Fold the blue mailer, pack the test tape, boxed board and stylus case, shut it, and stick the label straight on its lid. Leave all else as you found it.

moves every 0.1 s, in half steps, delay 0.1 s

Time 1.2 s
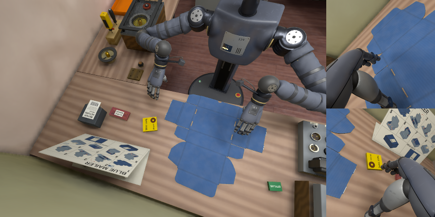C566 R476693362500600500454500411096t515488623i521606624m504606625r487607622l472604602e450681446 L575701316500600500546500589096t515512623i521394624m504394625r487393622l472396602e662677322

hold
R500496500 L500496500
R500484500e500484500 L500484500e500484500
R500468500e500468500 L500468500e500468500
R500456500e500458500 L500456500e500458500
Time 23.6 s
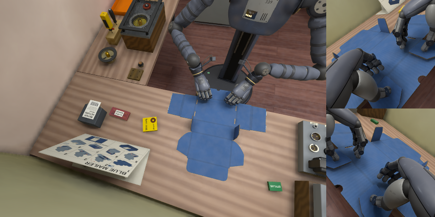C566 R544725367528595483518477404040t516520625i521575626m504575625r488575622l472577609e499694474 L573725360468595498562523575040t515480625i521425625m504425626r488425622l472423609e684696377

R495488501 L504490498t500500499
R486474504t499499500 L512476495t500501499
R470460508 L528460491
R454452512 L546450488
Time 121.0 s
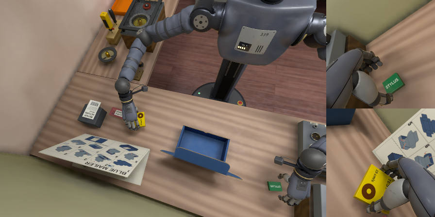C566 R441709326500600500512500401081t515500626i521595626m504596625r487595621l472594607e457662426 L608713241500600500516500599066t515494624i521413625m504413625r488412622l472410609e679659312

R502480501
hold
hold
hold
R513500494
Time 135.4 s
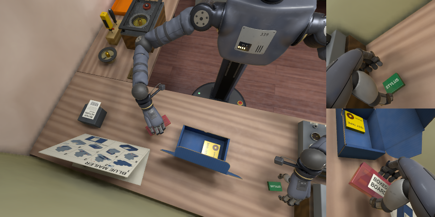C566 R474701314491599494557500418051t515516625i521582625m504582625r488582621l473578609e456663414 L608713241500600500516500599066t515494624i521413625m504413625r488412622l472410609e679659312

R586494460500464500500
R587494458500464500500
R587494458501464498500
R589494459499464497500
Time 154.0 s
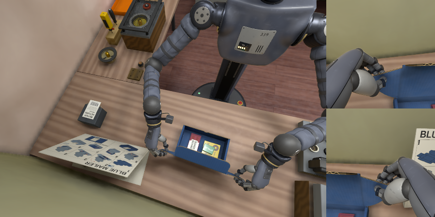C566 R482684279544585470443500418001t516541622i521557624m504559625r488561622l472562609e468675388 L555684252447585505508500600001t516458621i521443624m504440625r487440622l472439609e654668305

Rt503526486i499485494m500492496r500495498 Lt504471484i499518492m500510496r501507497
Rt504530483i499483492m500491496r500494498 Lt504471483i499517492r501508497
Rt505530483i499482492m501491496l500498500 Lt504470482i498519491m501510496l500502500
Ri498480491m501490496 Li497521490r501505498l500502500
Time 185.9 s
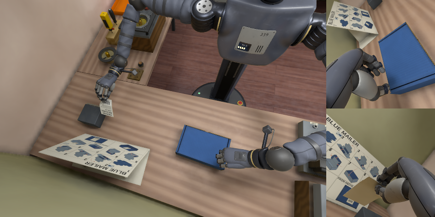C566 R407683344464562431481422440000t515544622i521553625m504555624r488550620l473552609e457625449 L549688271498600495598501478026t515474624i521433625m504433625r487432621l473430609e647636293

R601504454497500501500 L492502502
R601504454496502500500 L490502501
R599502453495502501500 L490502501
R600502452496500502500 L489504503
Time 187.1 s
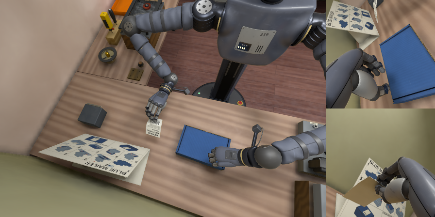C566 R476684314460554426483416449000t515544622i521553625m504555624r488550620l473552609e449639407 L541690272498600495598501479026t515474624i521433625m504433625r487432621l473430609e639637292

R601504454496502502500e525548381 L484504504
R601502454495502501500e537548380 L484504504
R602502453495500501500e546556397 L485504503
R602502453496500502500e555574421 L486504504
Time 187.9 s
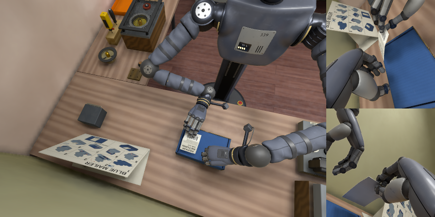C566 R519685295457547423484412455000t516543622i522553625m504555624r488550620l473552609e471669372 L534692274498600495598501479026t515474624i521433625m504433625r487432621l473430609e633638292

R528530488 L491502504
R511530497 L489502503
R502530504 L489502503
R500530507 L492502502
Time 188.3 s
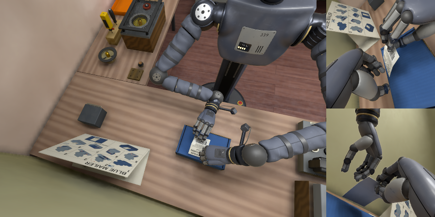C566 R524691292457547423484412456000t516543622i522553625m504555624r488550620l473552609e475673371 L532692274498600495598501479026t515474624i521433625m504433625r487432621l473430609e631639293

R505528512 L495500501
R507524516e510520515 L496500502
R508524518e511528525 L496500502
R506526517
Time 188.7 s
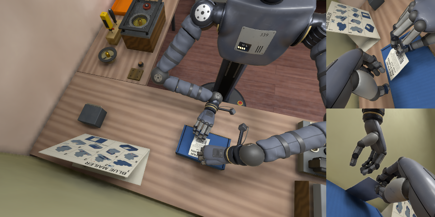C566 R525696295457547423484412456000t516543622i522553625m504555624r488550620l473552609e477676373 L531693275498600495598501479026t515474624i521433625m504433625r487432621l473430609e630639293

R504526516 L496500500
R505526515 L496500500
R504524509 L497502501
R503520506 L497502501
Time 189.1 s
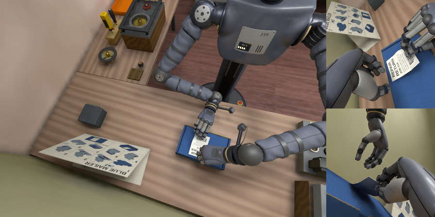C566 R526702298457547423484412456000t516543622i522553625m504555624r488550620l473552609e478680377 L530693275498600495598501479026t515474624i521433625m504433625r487432621l473430609e629639293

R501510505
hold
hold
hold
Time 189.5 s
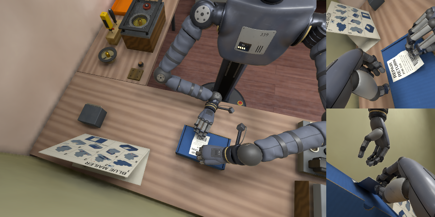C566 R526705299457547422484412456000t516543622i522553625m504555624r488550620l473552609e479682377 L530693275498600495598501479026t515474624i521433625m504433625r487432621l473430609e629639293

R506500501500506500500 L491506504
R512500503500512500500e524522498 L481512510
Re520518502 L464524514e466506506
R503500502 L455530518
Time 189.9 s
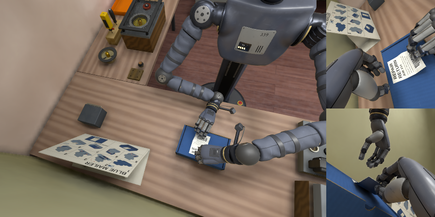C566 R528705299454547424482412456000t516543622i522553625m504555624r488550620l473552609e482684377 L528694276498600495598501479026t515474624i521433625m504433625r487432621l473430609e627640293

L459526515
L472518512
L488508505
hold
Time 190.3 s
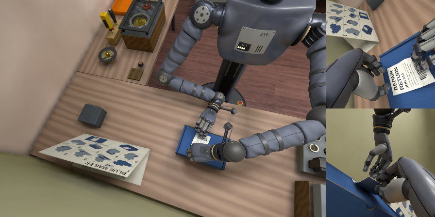C566 R528705300453547425482412456000t516543622i522553625m504555624r488550620l473552609e483685377 L519700279498600495598501479026t515474624i521433625m504433625r487432621l473430609e619642295

Rt503513495i498487494m500495498l500499500
hold
L499502502
L499516502
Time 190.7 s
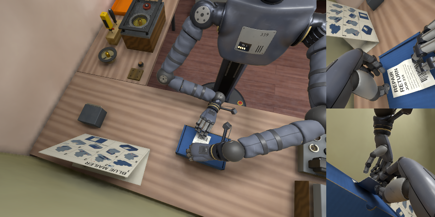C566 R528705300453547425482412456000t516543623i521553625m504555624r488550620l473552609e483685377 L519700279498600495598501479026t515474624i521433625m504433625r487432621l473430609e618642295

L502532501
L502540501
L501540503
L501530503
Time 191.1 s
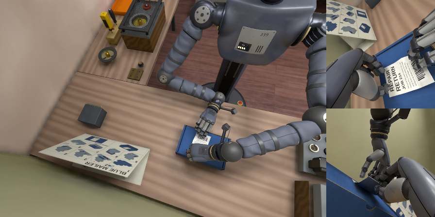C566 R528705300453547425482412456000t516543623i521553625m504555624r488550620l473551609e483685377 L519706279498600495598501479026t515474624i521433625m504433625r487432621l473430609e618645296

L500520500
L500512500
Li500499500
hold
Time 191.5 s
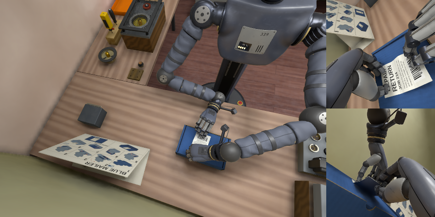C566 R528705300453547425482412457000t516543623i521553625m504554624r488550620l473551609e482684377 L519709279498600495598501479026t515474624i521434625m504433625r487432621l473430609e617648297

Li500498500
Rt502511496i499490496m500497499
R499498497t501504499i500497499m500499500
R499494495t500499500i500501500m500501500r500501500l500501500e502506508 Lt500494499i500502500m500501500
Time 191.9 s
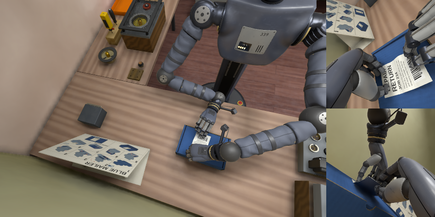C566 R528705300453547425482412457000t516543623i521553625m504554624r488550620l473551609e483685377 L519709279498600494598501479026t515474624i521433625m504433625r487432621l473430609e617648297

R499494495t500498500i500502500m500502500r500502500l500503500e502510513 Lt501489498i500505500m500502500
R498496496t501500500i500499500m500500499r500501500l500501500e502508513 Lt501485496i500507498m500503499
R497494494t501499500i500501500m500501500r500501500l500501500 Lt501489497m500503499
R499494495t500496500i500503500m500504500r500504500l500503500 Lt499509502i500497501m500498501
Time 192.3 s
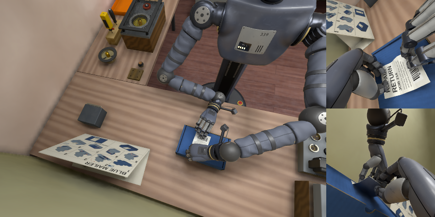C566 R528704299453547425482412456000t515541623i521555625m504556624r488552620l473553609e483686379 L519709279497600495598501479015t516465622i521436625m504434625r487432621l473430609e617648297

R498494496t500489501i500510500m500509501r500509500l499512500 Li500494502
R498494496t500486501m500507501r500510501l500513500 Li501492503
Rt500487501r499509501 Lt499509502i501492502m500499500
R500500500t499490500m500502500r499506501l500505500 Lt499509502i501492502
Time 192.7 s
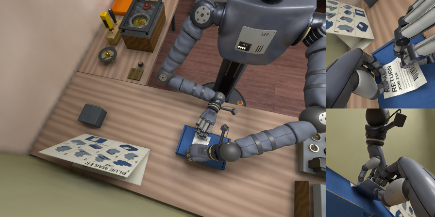C566 R527702298453547425482412457015t516532624i521562625m504563625r488559620l472563609e482685379 L519709279497600495598502479018t515468623i521437624m504433625r487432621l473430609e617648297

R505500512 Lt499509502i500492502
R509498524t499495500i500502500m500502500r500503500l500502500e505514519 Lt499509502i500492502
R512496535t499500500e508524535 L503512499t500509501
R515494541501498498500t500503501i500502500m500502500r500502500l500502500e507524543 Lt500508501i500493501
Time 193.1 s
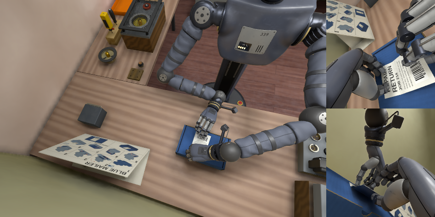C566 R528702301453547425482412456027t515523624i521565625m504565625r487565621l472567609e483687381 L519709279497600495598502479024t515472624i521433626m504433625r487432621l473430609e617648297

R516498544508492493500
R514502540516484488500i500502500m500502500r500502500l500502500
R510504534521480487500t500501500
R510506531522478485500i500502500m500502500r500502500l500502500 Li500495500
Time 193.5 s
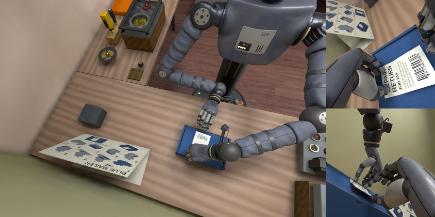C566 R532701310460553425481416450026t515525625i521567625m504567625r487567621l472569609e481689389 L519709279497600495598502479028t515475624i521432626m504433625r487432621l473430609e617648297

R511506529522478485500t500499500
R509506528521478487500i500501500r500501500 Lt500504501i500496500
R507506525520482489500l500501500 Li500499500
R507504520515486490500
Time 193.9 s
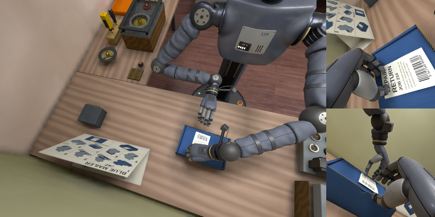C566 R535703318480570431483429432029t515525625i521569625m504569625r487569621l472571609e472683396 L519709279498600494598501479030t515476625i521428626m504433625r487432621l473430609e617648297

R504502509508492493500 Lt501503501i500501500
Lt501502501i500502500
Li501503500
Li501503500
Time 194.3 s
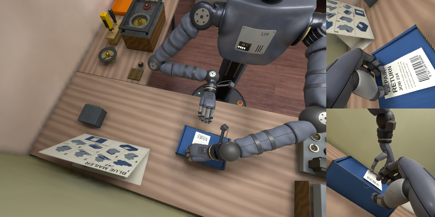C566 R536704321486574435484433427029t515525625i521569626m504569625r487570621l473572609e470681397 L519709279498600494598501479030t515476625i521429626m504433625r487432621l473430609e617647297

Lt501502500i500503500
hold
R499502497 Lt501501500
R499502495
hold
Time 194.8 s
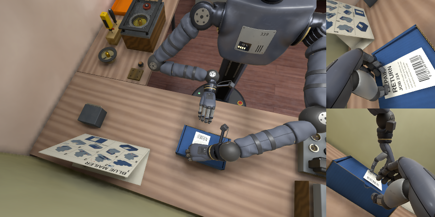C566 R536704320486574435484433428029t515525625i521569626m504569625r487570621l473572609e470681397 L519709279498600494598501479028t515476625i521432626m504433625r487432621l473430609e617648297

R499502497 Lt501500500
hold
Lt501499500i499501499
R499508497
R499524497
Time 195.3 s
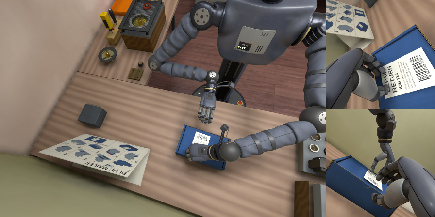C566 R536705320486574435484433428029t515525625i521569626m504569625r487570621l473572609e470681397 L519709279498600494598501479027t515475624i521433625m504433625r487432621l473430609e617648297

R498548496 Lt501499500
R496570495e506508501
R494570490 Li501499501
R492552482
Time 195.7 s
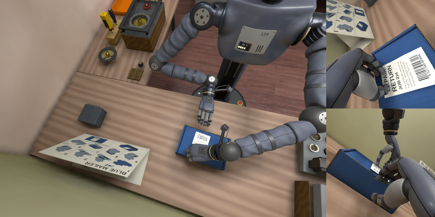C566 R536715319486574435484433428029t515525625i521569626m504569625r487570621l473572609e471683398 L519709279498600494598501479026t515474624i520433625m504433625r487432621l473430609e617647297

R492532477 L504512505t501499501
R491516479 L507512516e514496496
R495506485 L512512528
Rm500501500 L516512537
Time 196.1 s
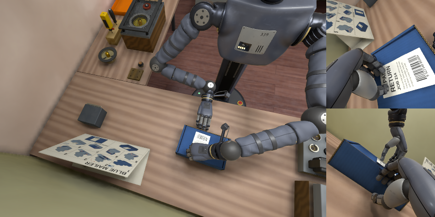C566 R534721315486574434484433428028t515525625i521569626m504567625r487570621l473572609e473684397 L520709281498600494598501479025t512473624i521433626m504433625r487432621l473430609e618647296

L518512541t504501500
Rm500503501 L518512541t505502500
L518514541
Rm500504501 L517514542t505503501
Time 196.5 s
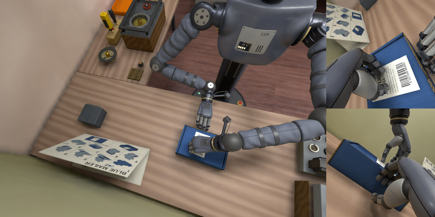C566 R534721315486574434484433428028t515525625i521569626m504567625r487570621l473572609e473684397 L523709289497600494598501479024t514472624i521433625m504433625r487432621l473430609e623645295

Rm500505501 L518512541i500499500
L518512541
R498500496 L516512537e514492496
Rm500505502 L514512531t504503501e511494497
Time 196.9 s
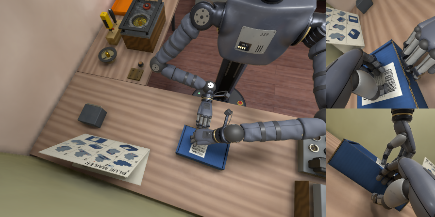C566 R534722315486574434484433428028t515525625i521569626m504568625r487570621l473572609e473684397 L526710297497600494598501479025t514473624i521432625m504433625r487432621l473430609e627645294

Rm500505502 L512510523
Rm500506502
L504510505t504503500
Lt504503500i500501500
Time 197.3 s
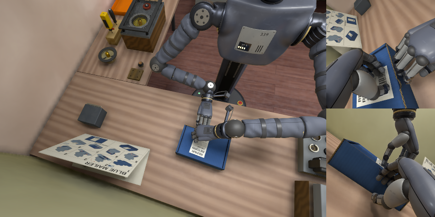C566 R534722315486574434484433428029t515525625i521569626m504568626r487570621l473572609e473684397 L527710301498600494598501479026t515474625i521432625m504433625r487432621l473430609e628644294

Rm500506501
R500494500 L503500499
R503484511502498501500 L503486499
R502474517t500497500i500503500m500507500r500503500l500502500 L505470496t500503500i500497500m500498500r500498500l500498500
R496472523502496501500m500501500 L511462493t497501500i500497500
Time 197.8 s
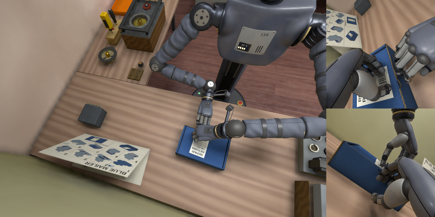C566 R535719317486574435485433427032t515525625i521569626m504574626r487570621l473572609e472684397 L527708301498600495598501479028t519476625i521433625m504433625r487432621l473430609e629643294

R491474520503496499500t500495500i500505500m500500499r500505500l500504500 L517468491t497503500i500495500m500495500r500495500l500495500
R484480512503496499500r500503500 L520480489
R480484507503494499500t500495500i500504500m500502499r500504500l500505500 L521488487t499504500i500495500m500495500r500495500l500494500
R478484506503494499500 L520488486
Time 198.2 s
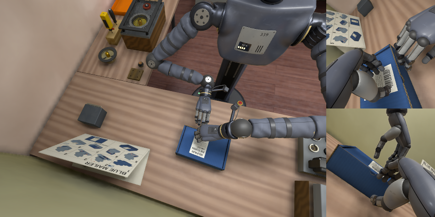C566 R531714320489576436487435425040t515519625i521575626m504575625r487575621l473576609e467678401 L532702299498600495598501479037t516479625i521427625m504427625r487427622l473425609e634640293

R480484507501494498500t500495500i500505500m500504500r500505500l500505500 L520488486t499505500i500495500m500495500r500495500l500495500
R480484507500494500500m500503500 L520488489
R480484507502496501500t500495500i500505500m500505500r500505500l500505500 L520488489t500506500i500495500m500495500r500495500l500495500
R481486505503496499500 L521488487t500504500
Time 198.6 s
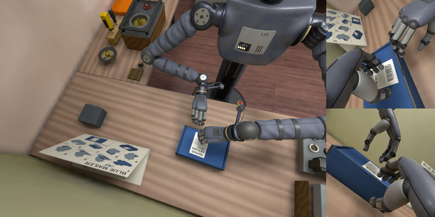C566 R528711321491576436490435424049t515515625i521579626m504579625r487579621l473581609e463673404 L536699296498600494598501479046t515483625i521423625m504423625r487422622l473420609e637639293

R481486505503494499500t500495500i500505500m500505500r500505500l500505500 L521488487t500505500i500495500m500495500r500495500l500495500
R479484504502494501500 L521488487e519488499
R478484506502494501500t501495500i500505500m500505500r500505500l500504500 L520488486t500505500i500495500m500495500r500495500l500496500e519488499
R480486507503494499500 L520488486m500496500r500496500
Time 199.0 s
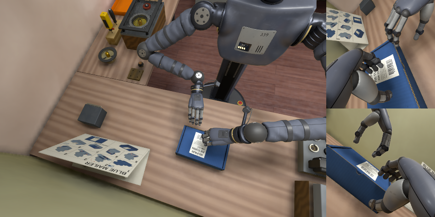C566 R523707323494578437494437423060t515509625i521585626m504584625r487585621l472588609e457665408 L541696293498600495598501479057t515489625i521417625m504417625r487416622l472414609e643636292

R480486507503494499500t500495500i500505500m500505500r500505500l500504499 L521488487t500506500i500495500m500495500r500495500l500496500
R481482505 L521488487m500496500r500496500l500497500
R481484505503496499500t500495500i500505500m500505500r500505500l500504498 L521488487t500506500i500495500m500495500r500495500l501497499
R480486507503494499500 L520488489i500496500m500496500l500497499
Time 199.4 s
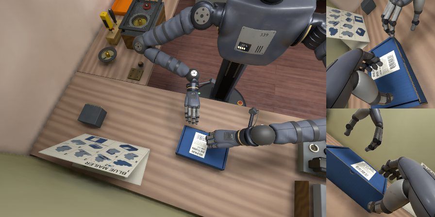C566 R519704324496579438496438422069t515505625i521589626m504589625r487590622l472591609e455660411 L545694291498600494598501479067t515494625i521412626m504412625r487412622l472410609e646636293

R478484506502494501500t500495500i499505500m500505500r500505500l500504498 L521488487t500505500i500495500m500495500r500495500l500495498
R480484507502494501500 L520488486i500496500
R480484507503494499500t500495500i500505500m500505500r500505500l499507497 L520488486t500505500i500495500m500495500r500495500l500494498
R481484505 L520488489
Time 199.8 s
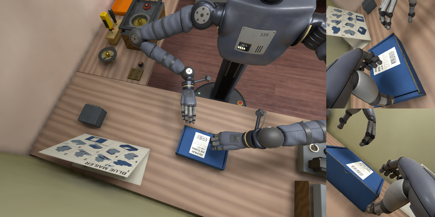C566 R515701325499580440500440420079t515500625i521594626m504594625r487595622l473592608e452653416 L549692288498600495598501479078t515500625i521407626m504407625r487406622l473406608e651635293

R481484505503496499500t500495500i500504500m500505500r500505500l499507497 L521488487t500505500i500495500m500495500r500495500l500495498
R480486507503494499500l499506497 L521488487m500496500
R478486506502494501500t500495499i500504500m500505500r500505500l499507497 L521488487t500505500i500495500m500495500r500495500l500496498
R478484506502494501500m500503500 L521488487m500496500e517488503
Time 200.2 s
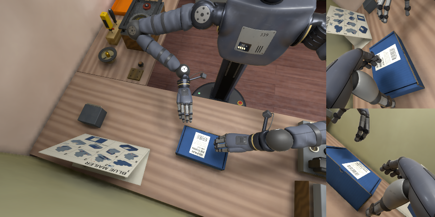C566 R510698326501581441502441419090t515494625i521599626m504599625r487600622l473596606e450646421 L554689285498600495598501479089t515505625i521401626m504401625r487401622l473401605e655634294

R480484507503494499500t500496499i500504499m500505500r500505500l499506497 L519488488t500505499i500496499m500495500r500495500l499496498
R480484507503494499500m500503500 L520488486
R481486505t500496499i500503499m500504500r501504500l500503498 L519490488t500504499i500497499m500496500r500495500l500497498
R485488503500496500500i500504499 L518490489l500498499
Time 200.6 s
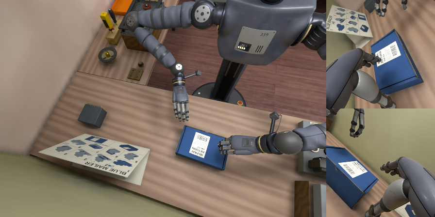C566 R506695327504582443506442418096t515490624i521602626m504604625r487605622l472603603e450639427 L558686282498600495598501479096t515511624i521399626m504396625r487396622l472397603e658632295

R489492503l500502499 L511492493
L505496496i500498499
hold
hold
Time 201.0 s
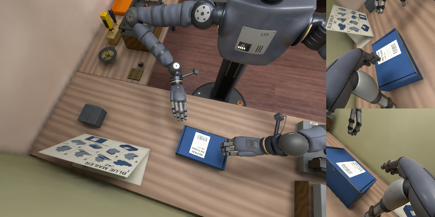C566 R504693328505582443507442418096t515488623i521606624m504606625r488607622l472604602e450635430 L560685281498600494598501479096t515512623i521396625m504394625r487393622l472396602e660632295

hold
hold
R502500501
hold
R502498501
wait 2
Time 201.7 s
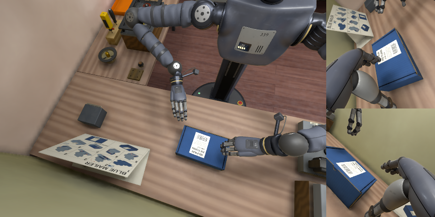C566 R504693328505582443507442418096t515488623i521606624m504606625r488607622l472605602e450635430 L560685281498600495598501479096t515513623i521398626m504394625r487393622l472396602e660632295

hold
hold
hold
hold
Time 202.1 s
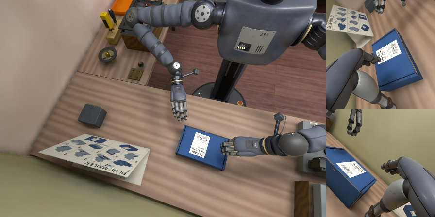C566 R504693328505582443507442419096t515488623i521606624m504606625r488607622l472605602e450635430 L560685281498600495598501479096t515513623i521398626m504394625r487393622l472396602e660632295

hold
hold
hold
hold
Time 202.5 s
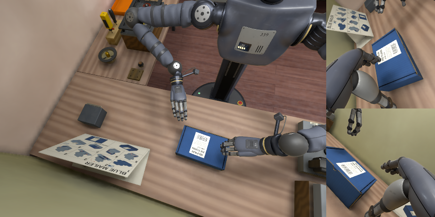C566 R504693328505582443507442419096t515488623i521606624m504606625r488607622l472605602e450635430 L560685281498600495598501479096t515513623i521398626m504394625r487393622l472396602e660632295

done
